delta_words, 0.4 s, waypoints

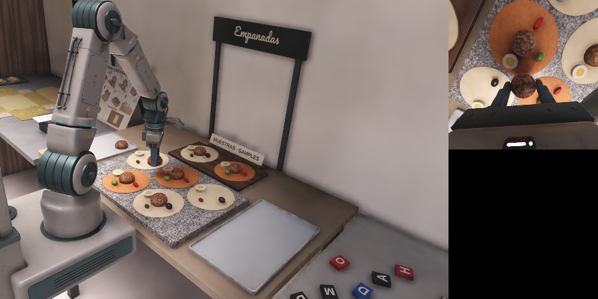R -201 586 1131, 0 100 0, 3 0 -100, 53. Base. Camera 1489, 4 42 91, 100 -9 0

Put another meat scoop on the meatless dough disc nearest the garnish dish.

R right 134 near 77 close 2 B500500500
